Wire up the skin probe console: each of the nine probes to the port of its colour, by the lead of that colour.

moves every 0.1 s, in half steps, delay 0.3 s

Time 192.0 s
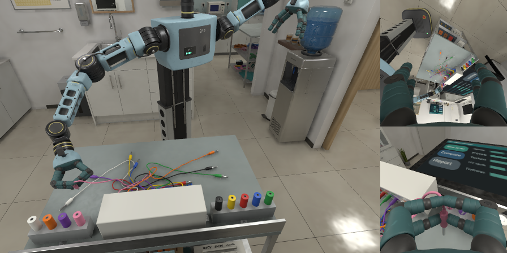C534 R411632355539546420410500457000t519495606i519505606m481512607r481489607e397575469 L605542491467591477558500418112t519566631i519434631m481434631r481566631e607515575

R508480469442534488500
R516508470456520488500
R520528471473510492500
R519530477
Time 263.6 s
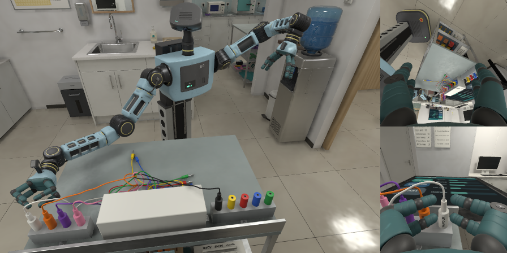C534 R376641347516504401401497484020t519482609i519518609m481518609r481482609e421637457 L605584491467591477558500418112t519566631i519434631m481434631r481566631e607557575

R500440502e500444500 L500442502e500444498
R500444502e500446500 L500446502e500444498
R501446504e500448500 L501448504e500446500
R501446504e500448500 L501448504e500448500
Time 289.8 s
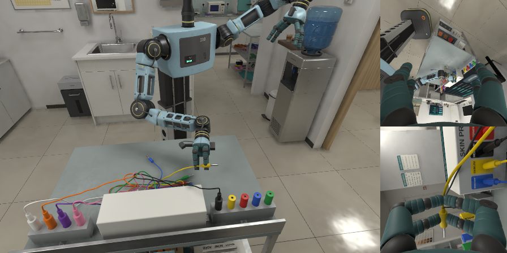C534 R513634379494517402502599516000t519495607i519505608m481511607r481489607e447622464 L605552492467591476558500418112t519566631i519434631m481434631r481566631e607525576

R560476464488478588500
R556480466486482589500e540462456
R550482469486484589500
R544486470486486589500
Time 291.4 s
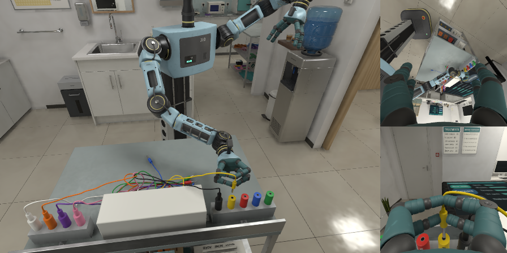C534 R540631360509499400400500491000t519495607i519505608m481511607r481489607e469607447 L605552492467591476558500418112t519566631i519434631m481434631r481566631e607525576

hold
R498496502
hold
hold
hold
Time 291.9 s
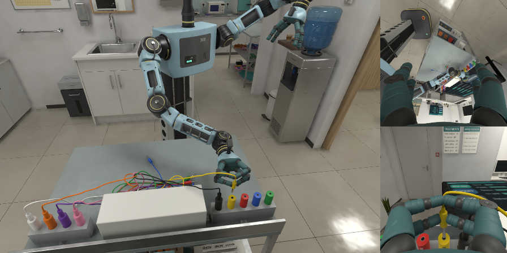C534 R540631360509500400400500491000t519495607i519505608m481511607r481489607e469607447 L605552492467591476558500418112t519566631i519434631m481434631r481566631e607525576

R496508499492500499500
R495516497483500496500
R498520498483500496500
R498518500
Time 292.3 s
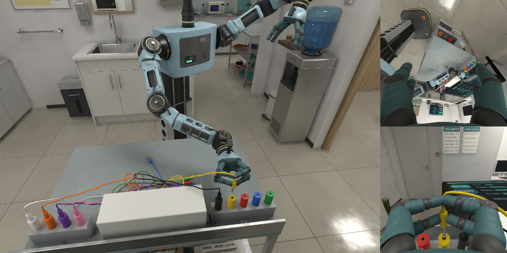C534 R540631360509499400400500491000t519495607i519505608m481511607r481489607e469607447 L605552492467591476558500418112t519566631i519434631m481434631r481566631e607525576

R498516502
R496516503
R496516503
R496514501
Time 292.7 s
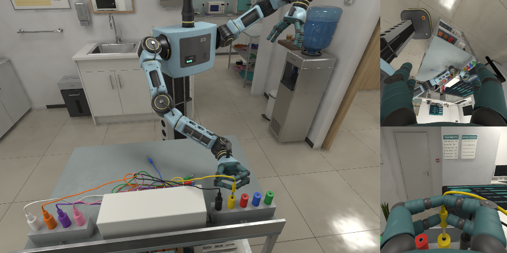C534 R540634359509491401400501491000t519495607i519505608m481511607r481489607e473608449 L605552491467591477558500418112t519566631i519434631m481434631r481566631e607525576

R498510500
hold
hold
hold
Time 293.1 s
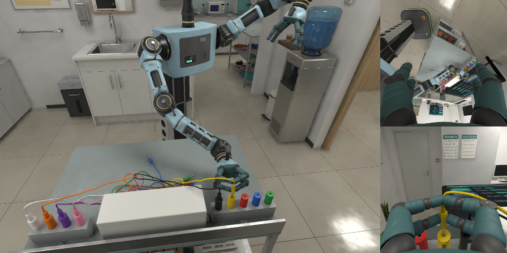C534 R539637359509491401400501491000t519495607i519505608m481510607r481489607e475608450 L605552492467591476558500418112t519566631i519434631m481434631r481566631e607525576

hold
R496506503
R496514503
R498520502
R498524500
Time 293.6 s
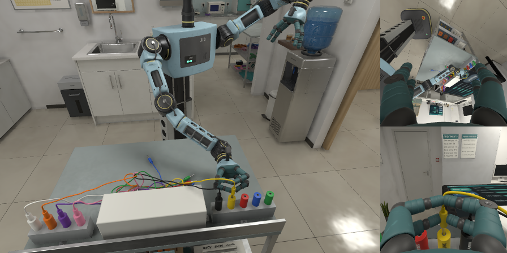C534 R540637359509491401400501491000t519495607i519505608m481510607r481489607e476608450 L605552492467591476558500418112t519566631i519434631m481434631r481566631e607525576

R498526500
R496526501
R496528503
R496522501
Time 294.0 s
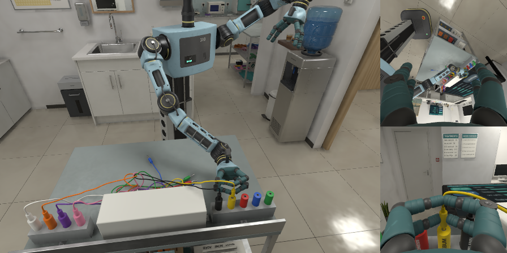C534 R540640359509491401400501491000t519495607i519505608m481510607r481489607e480607452 L605552492467591476558500418112t519566631i519434631m481434631r481566631e607525576

R496516501
hold
hold
Rr500523476
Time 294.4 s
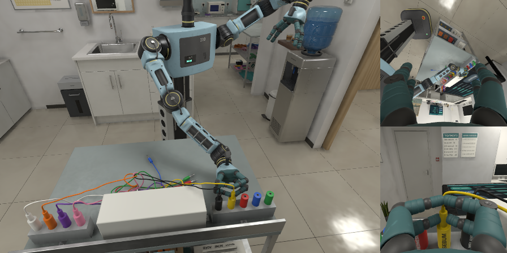C534 R540643359509491401400501491000t519495607i519505608m481510607r481489607e484607454 L605552492467591476558500418112t519566631i519434631m481434631r481566631e607525576

hold
hold
R494506501t500513487i500480478m500480480r500521479
R494502501t500504495i500491490m500489491r500512490
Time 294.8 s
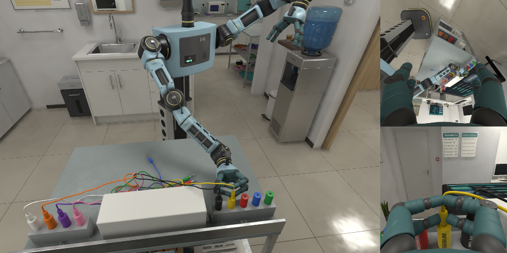C534 R540643359509491401400501491000t519495607i519505608m481510607r481489607e485607454 L605552492467591476558500418112t519566631i519434631m481434631r481566631e607525575

Rt500492500i500506499m500502500r500499499
Rt500487502i500512501m500507502r500493501
R494502503t500486503i500514502m500508502r500493502
Rt500492502m500508502r500493502
R496494515t500498501i500505501r500497501
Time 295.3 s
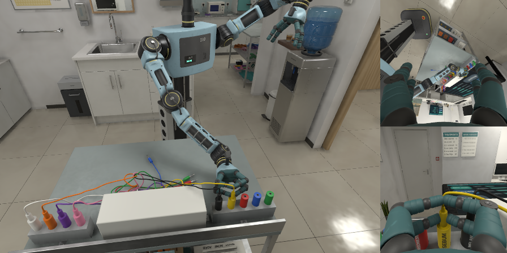C534 R540643359509492401400501491000t519493607i519506607m481511607r481488608e483607453 L605552492467591476558500418112t519566631i519434631m481434631r481566631e607525575

R494492527i500501500m500501500
R492492542t500501500m500499500r500501500
R491492552502500498500m500498500
R488488558513500488500
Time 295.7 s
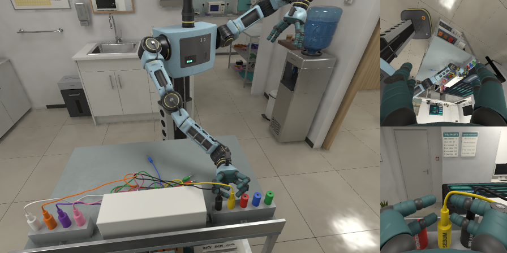C534 R540644359509492401400501491021t519481609i519519609m481519609r481481609e482608453 L605552491467591476558500418112t519566631i519434631m481434631r481566631e607525576

R482484559527500474500
R471476554541502460500
R460470548552504450500
R451468541561508447500
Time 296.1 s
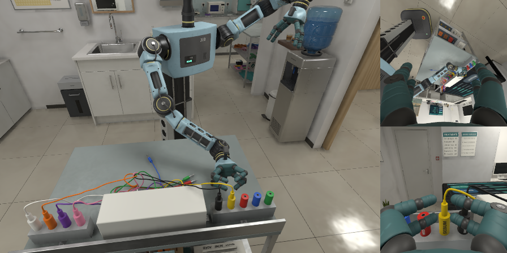C534 R539642367509494401400503491020t519482609i519519609m481518609r481482609e472612452 L605552492467591476558500418112t519566631i519434631m481434631r481566631e607525576

R445470538565514447500
R442476536568520450500e438488492
R440480534568526452500e449480485
R436488533569532456500
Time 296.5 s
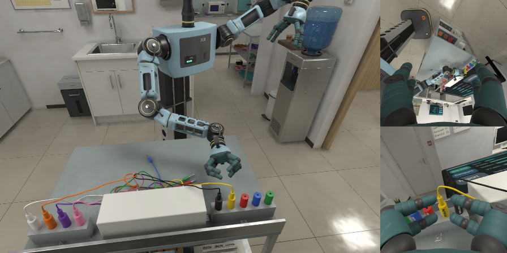C534 R532638377509524403406533500020t519482609i519519609m481518609r481482609e453614452 L605552492467591476558500418112t519566631i519434631m481434631r481566631e607525576

R434496533571536460500
R430506536572542466500
R429516538573544470500
R429528540571548474500
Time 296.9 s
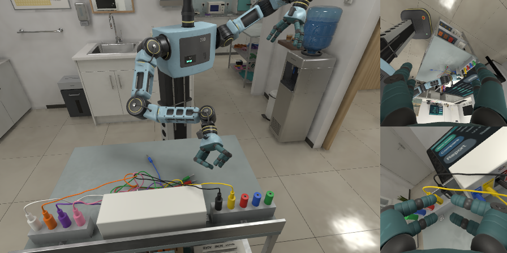C534 R523636382507553416418551526020t519482609i519519609m481518609r481482609e446612450 L605552492467591476558500418112t519566631i519434631m481434631r481566631e607525576

R427542542572550478500
R427560544570554482500
R428578546571554486500e505522524
R438594545569552490500e513522524
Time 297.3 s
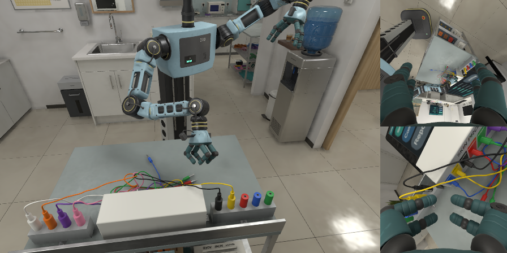C534 R511639388503582443439547564020t519482609i519519609m481518609r481482609e442612451 L605552492467591476558500418112t519566631i519434631m481434631r481566631e607525576

R451600539561546492500e521520519
R470588528544532496500
R486570516526518498500
R495542507
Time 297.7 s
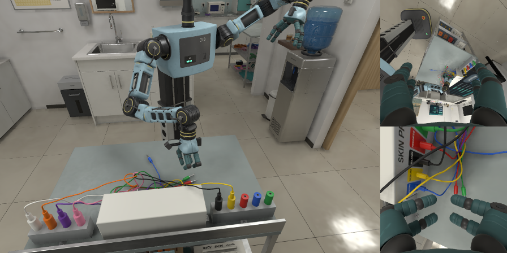C534 R499652396500598480466519592020t519482609i519519609m481518609r481482609e442615455 L605552492467591476558500418112t519566631i519434631m481434631r481566631e607525576

hold
hold
hold
R517510506498494500500
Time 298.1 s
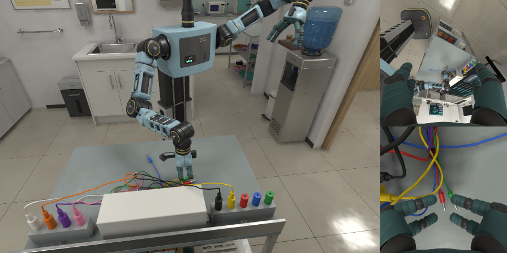C534 R496665400500600501480499598020t519482609i519519609m481518609r481482609e444617457 L605552491467591477558500418112t519566631i519434631m481434631r481566631e607525576

R540522513498486500500
R565536519498476500500
R578546522498472500500
R567552519498476498500
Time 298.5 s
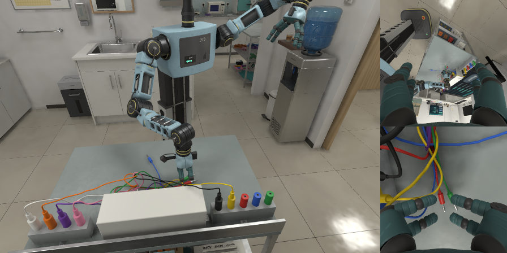C534 R497666401500600500479500598020t519482609i519519609m481518609r481482609e445617457 L605552492467591476558500418112t519566631i519434631m481434631r481566631e607525576

R549554516498484498500
R523544509500492498500
R509534505
R500518502500498500500
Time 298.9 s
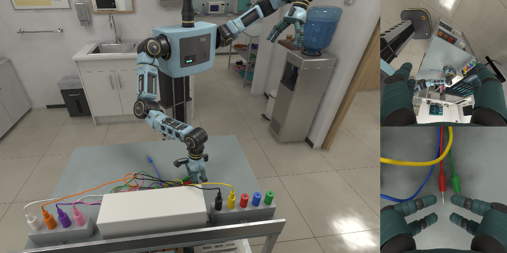C534 R509674403500600500465500594020t519482609i519519609m481518609r481482609e453617456 L605552491467591477558500418112t519566631i519434631m481434631r481566631e607525576

hold
hold
hold
Rt500505500i500495500m500495500r500505500
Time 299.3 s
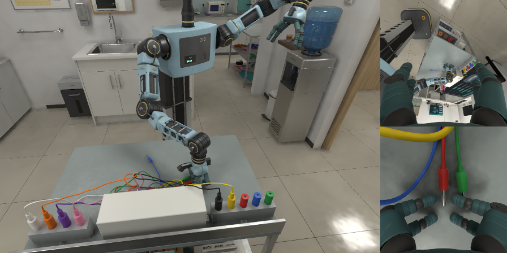C534 R511680404500600500463500593020t519482609i519519609m481518609r481482609e456618457 L605552492467591476558500418112t519566631i519434631m481434631r481566631e607525576

hold
Rt500505500m500495500r500505500
Rt500505500i500495500m500495500r500505500
Rt500505500i500495500m500495500r500505500
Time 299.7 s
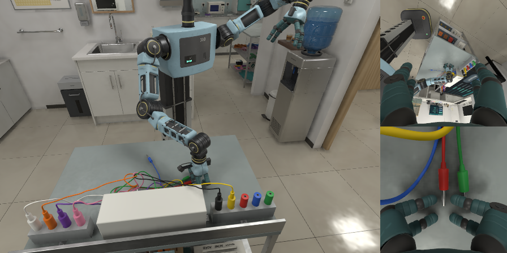C534 R511680404500600500462500593016t519484609i519517609m481516609r481484609e456618457 L605552492467591476558500418112t519566631i519434631m481434631r481566631e607525576

Rt500505500i500495500m500495500r500505500
Rt500505500i500495500m500495500r500505500
Rt500500499i500500501m500495500r500505500
Rt500503497i500495497m500496497r500504497
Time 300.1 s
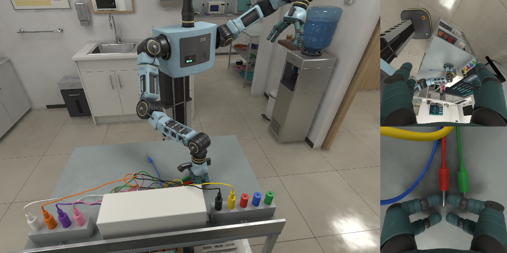C534 R511680404500600500462500593005t519490609i519511609m481511609r481489609e456618457 L605552492467591476558500418112t519566631i519434631m481434631r481566631e607525576

Rt500510491i500485486m500487487r500513487
Rt500508494i500488489m500490490r500510490
Rt500505498i500492495m500493494r500508494
R500500502i500492494m500493495
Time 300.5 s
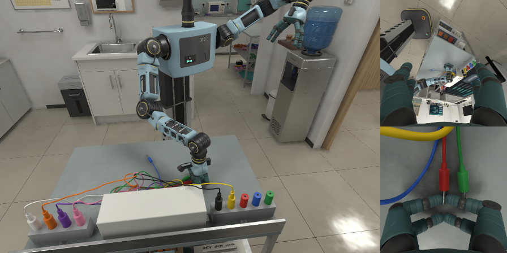C534 R511680404500600500462500593000t519493608i519509609m481506609r481494609e456618457 L605552492467591476558500418112t519566631i519434631m481434631r481566631e607525576

R513500504t500506497i500491494m500492495
R529500508t500506496i500490492m500491494r500509493
R542500512
R548500514t500507495i500489491m500490492r500510492
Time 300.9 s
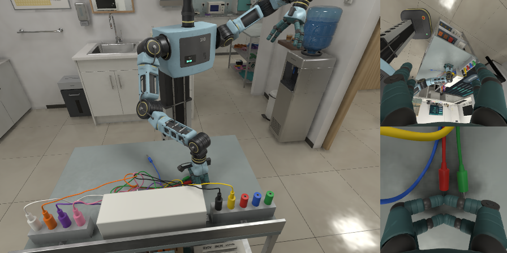C534 R512680404499600499462500593000t519494608i519507608m481505607r481495607e456618457 L605552492467591476558500418112t519566631i519434631m481434631r481566631e607525576

R550500513
R548500514i500487490m500489491r500511491
R546500514
R540500513t500508494i500486489m500488490r500512490
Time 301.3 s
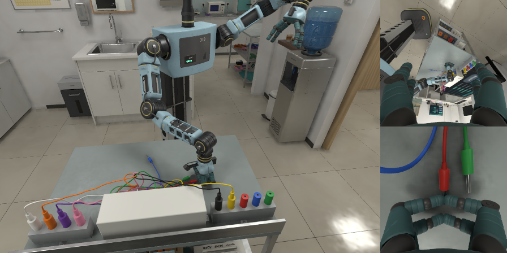C534 R518680406499600500462500593000t519494608i519508608m481505607r481495607e460617457 L605552492467591476558500418112t519566631i519434631m481434631r481566631e607525576

R527500508
Rt500509493i500486487m500487489r500513489
R504500501
Ri500485486m500487488r500514488
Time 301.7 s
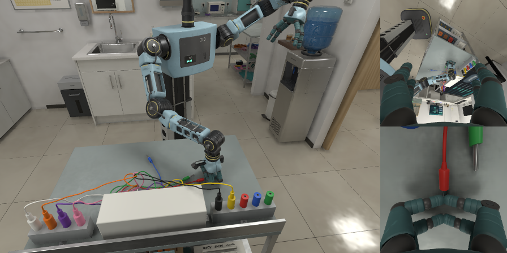C534 R526680408499600500462500593000t519494608i519507608m481505607r481495607e467616456 L605552492467591476558500418112t519566631i519434631m481434631r481566631e607525576

hold
Rt500510492i500484485m500486487r500515487
Rt500505496i500491493m500492494r500508494
Rt500500499i500501500m500499500r500499500
Rt500498500i500502500m500502500r500498500
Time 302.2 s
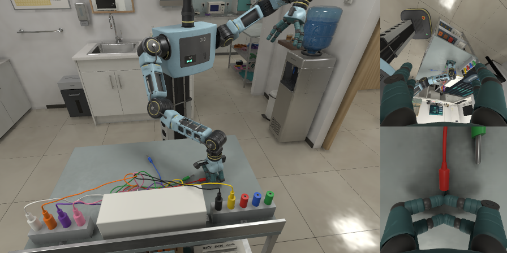C534 R527680408500600500462500593000t519494608i519507608m481505607r481495608e468616456 L605552492467591476558500418112t519566631i519434631m481434631r481566631e607525576

Rt500495500i500505500m500504499r500496499
Rt500488501i500511501m500511500r500491500
Ri500511501m500510501r500491501
Rt500493501i500507501m500509502r500492502
Ri500502500r500495501
hold
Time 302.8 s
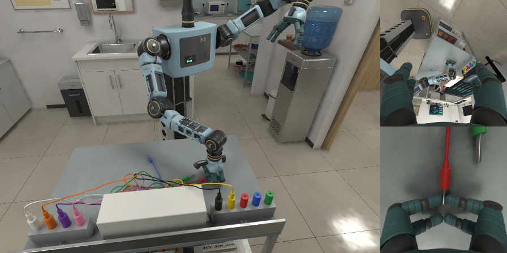C534 R527680408500600500462500593006t519489608i519512608m481509607r481490607e468616456 L605552492467591476558500418112t519566631i519434631m481434631r481566631e607525576

hold
R498488500
R498466502
R496432503500502498500e492500499
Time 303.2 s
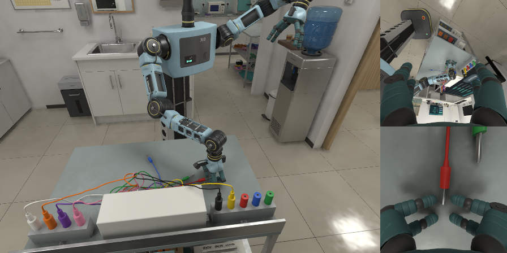C534 R527680408500600500462500593019t519482609i519518609m481517609r481482609e468616456 L605552492467591476558500418112t519566631i519434631m481434631r481566631e607525576

R493398505500504500500
R484374502500506500500
R471360498500508500500
R456368490500508500500e469474464
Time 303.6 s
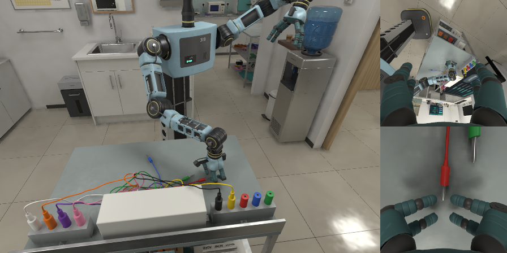C534 R527675408500600499462501593019t519482609i519518609m481518609r481482609e467616456 L605552492467591477558500418112t519566631i519434631m481434631r481566631e607525576

R443388480502508500500e453464454
R444432477502508502500e449464454
R461486483e459472467
R479518493e475484483
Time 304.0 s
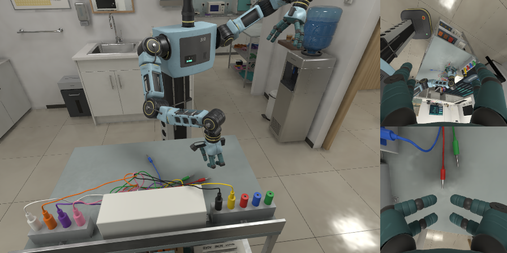C534 R523651407501600498467502594019t519482609i519518609m481518609r481482609e461613451 L605552492467591476558500418112t519566631i519434631m481434631r481566631e607525576

hold
hold
R498502502
hold
